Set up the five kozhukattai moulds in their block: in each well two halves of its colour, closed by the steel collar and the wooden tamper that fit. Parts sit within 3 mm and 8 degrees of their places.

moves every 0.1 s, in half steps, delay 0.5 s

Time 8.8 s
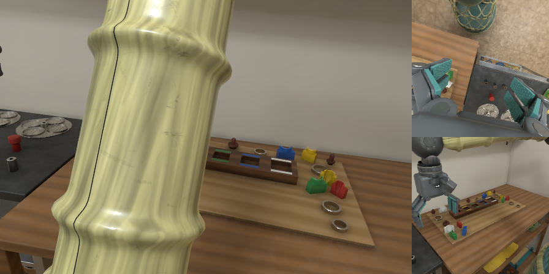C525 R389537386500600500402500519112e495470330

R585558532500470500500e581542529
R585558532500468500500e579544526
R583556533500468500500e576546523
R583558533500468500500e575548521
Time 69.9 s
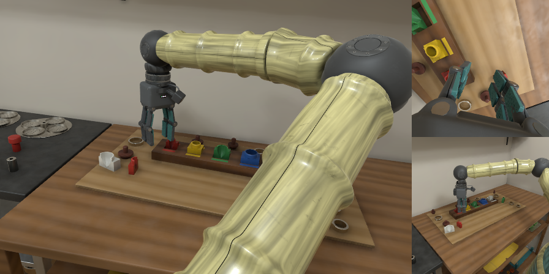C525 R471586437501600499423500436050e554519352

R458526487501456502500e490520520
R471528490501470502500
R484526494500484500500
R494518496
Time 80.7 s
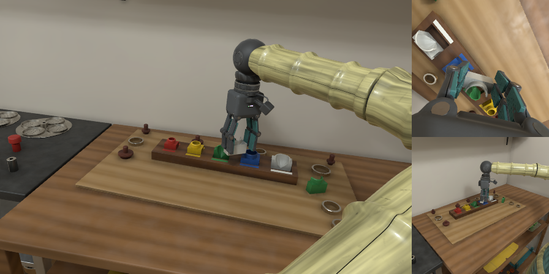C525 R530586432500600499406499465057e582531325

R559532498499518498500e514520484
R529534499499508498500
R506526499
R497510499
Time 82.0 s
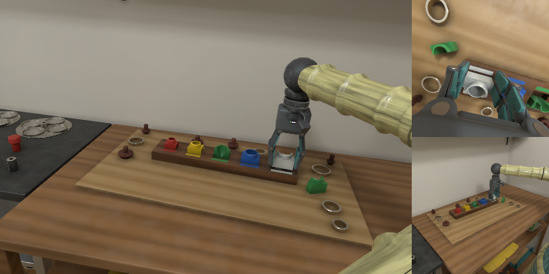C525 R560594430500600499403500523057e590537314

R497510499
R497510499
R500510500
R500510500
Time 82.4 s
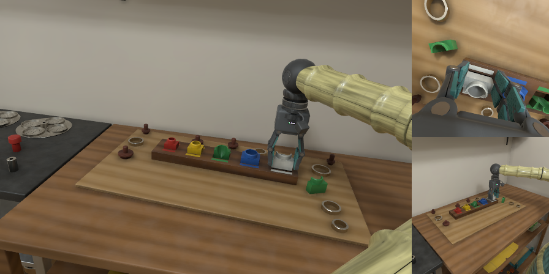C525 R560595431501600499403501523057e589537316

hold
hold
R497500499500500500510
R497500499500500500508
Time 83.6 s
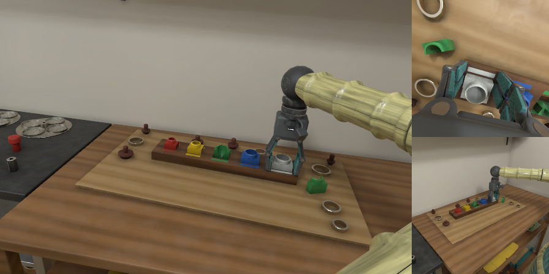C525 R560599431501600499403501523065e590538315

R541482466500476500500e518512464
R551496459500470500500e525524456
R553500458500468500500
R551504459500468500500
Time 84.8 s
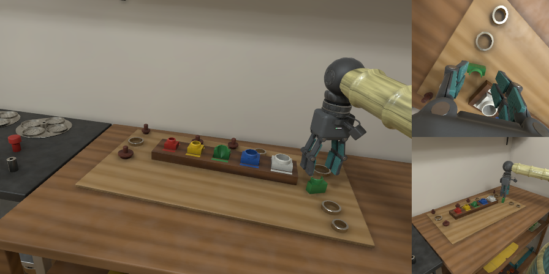C525 R580591415500600500402500482060e597544298

hold
hold
hold
R498516501
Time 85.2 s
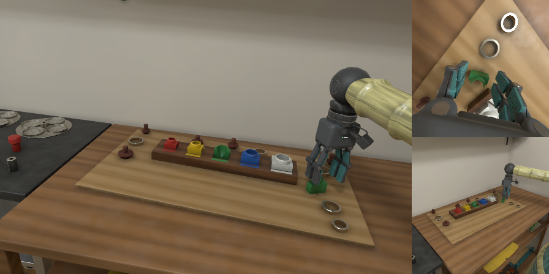C525 R583595413501600500403500477060e599547295

R498534501e504516500
R500540500e505520502
R499532498
R497516499
hold
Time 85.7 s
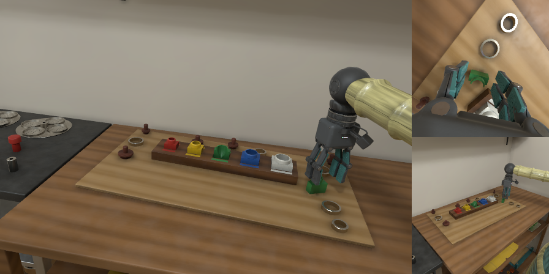C525 R583595413501600500403501477060e599547295

hold
R498498501500500500481
hold
hold
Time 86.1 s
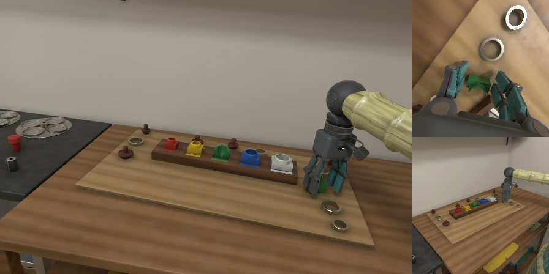C525 R583603413501600499403501477060e600550295

hold
R499496498
R497480499500500500493
R492460502500500500504
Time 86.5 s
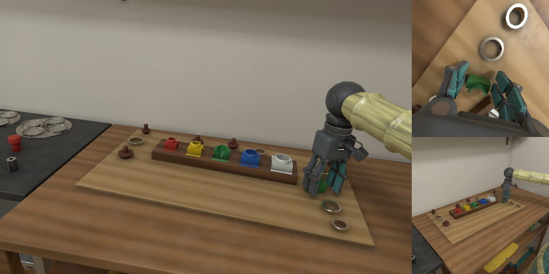C525 R582603413501600500403501477056e600550295

R470442512500506500500
R446434522500512500500
R425444530497516499500e476460543
R410458535500518500500e474464551
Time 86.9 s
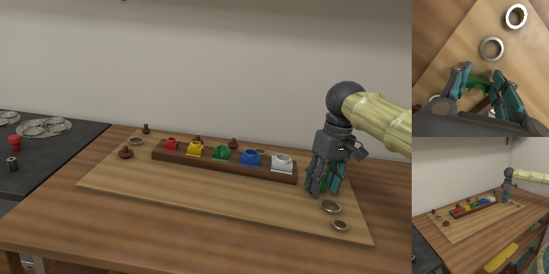C525 R582602413501600500403500477047e600550295

R403476538500520500500e470464552
R401486539500520500500e467464556
R399492540501520502500e465466557
R401496539501520502500e464468558
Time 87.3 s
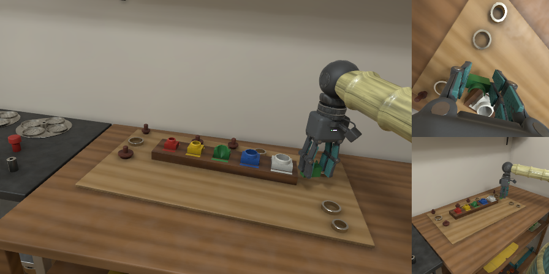C525 R575590417501600500402500483047e597544298

R401500539501522502500e462472559
R401500539500522500500e458474560
R399504540500520500500
R403510538501518502500
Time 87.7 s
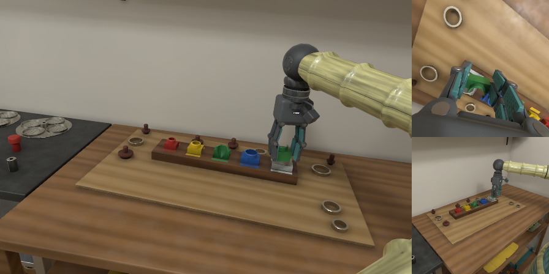C525 R554585425501600499400501498047e591536310

R420524532501514502500e464488549
R443534524503508501500e476502538
R469534513e491508522
R488528503e500510509
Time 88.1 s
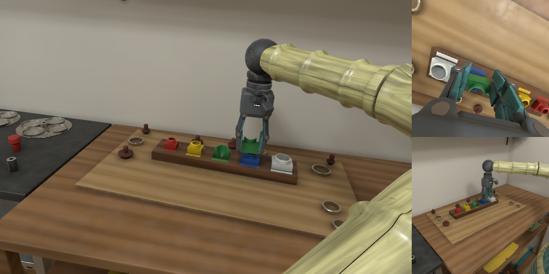C525 R533585434501600499401501514047e582529323

R497514499500500500500
hold
R500498500
hold
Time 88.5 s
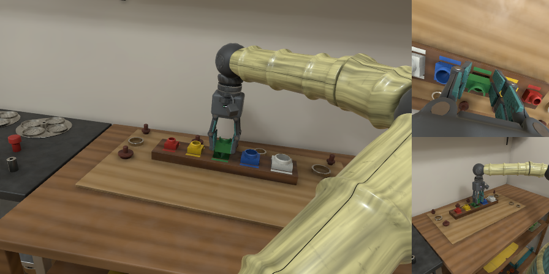C525 R517591440501600499403501523047e573526334

R500500500
R500502504
R499504507
R500506504
R501506502
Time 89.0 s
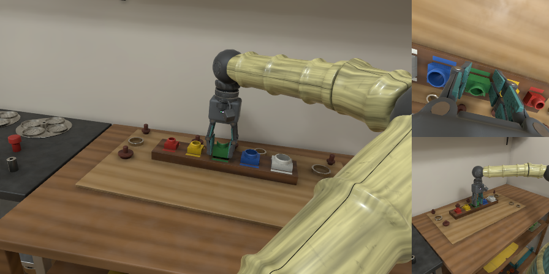C525 R517594441501600499403501523047e573527336

R500508500
R498510501
R498512501
R500510500
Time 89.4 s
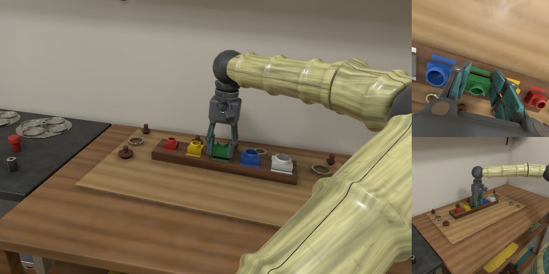C525 R517595442501600499403501523047e573527336

R500510500
R498510501
R497508499
hold
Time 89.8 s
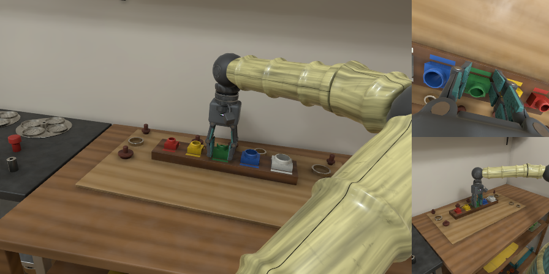C525 R517597442501600499403501523047e573528337

hold
R500500500497500499510
R500500500497500499508
R500500500500500500500
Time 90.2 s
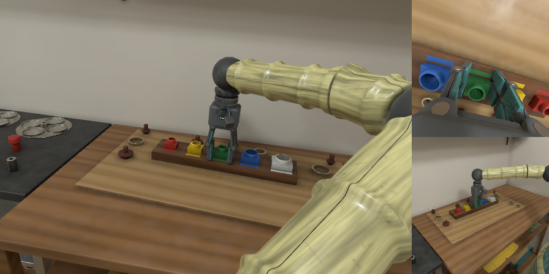C525 R517599442501600499403501523047e573528337

hold
R500494500
R497478499e499496498
R499460498e498492496
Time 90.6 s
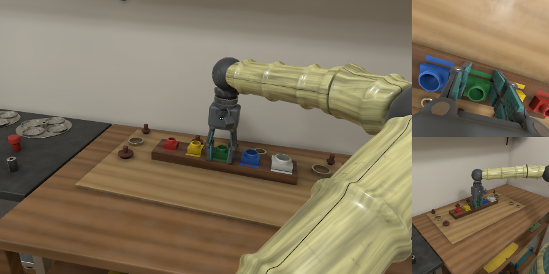C525 R517599442501600498403501523052e573528337

R505444496e497484490
R514444487500500500493e506484479
R536464465e525496456
R561486443e544510436
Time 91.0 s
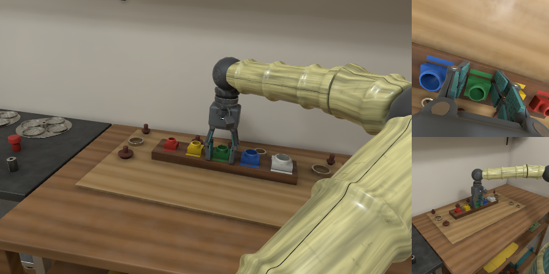C525 R517599442501600499403501523055e573528337

R577496434e554518423
R578496431e554524420
R577498429e552528419
R579500430e549532418
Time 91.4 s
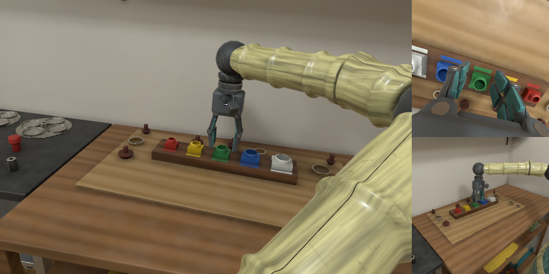C525 R519588439501600499403501523049e573526334

R581500429e545536418
R579500430e540538418
R579498428e538544419
R577498429
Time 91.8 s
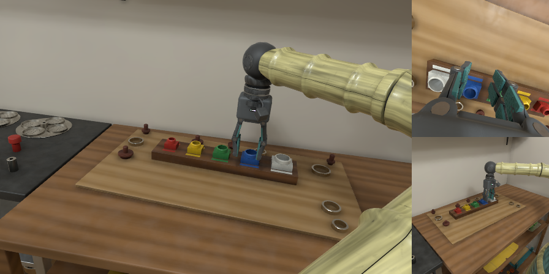C525 R535587425500600499403500523048e584529319

R579500430
R579502430
R579504430
R574512433499502498500
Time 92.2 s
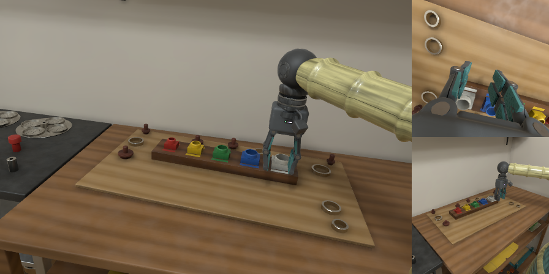C525 R553587410500600499403500523048e594537300

R563522442
R548528457
R526528476
R511522490
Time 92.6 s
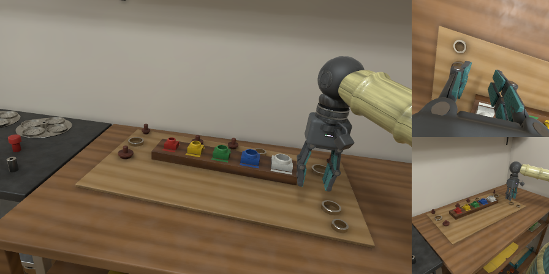C525 R570587394500600499403500522048e601548283

R501510497
R497502499500500500500
hold
hold
